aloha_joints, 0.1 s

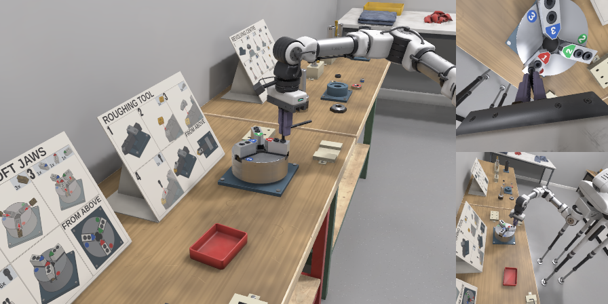R joints 50 101 -86 101 -78 92 -7, 746 11 158, 0 0 -100, 85 -52 0, 8. Torso joints 626. Base. Camera 378 1203 688, 37 -82 -43, -91 -41 -1
[0.872, 1.771, -1.497, 1.754, -1.363, 1.604, -0.130, 0.07, 0.626, 0.000, 0.000, 0.000]

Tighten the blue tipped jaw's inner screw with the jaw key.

[0.873, 1.770, -1.498, 1.755, -1.364, 1.603, -0.130, 0.19, 0.626, 0.000, 0.000, 0.000]
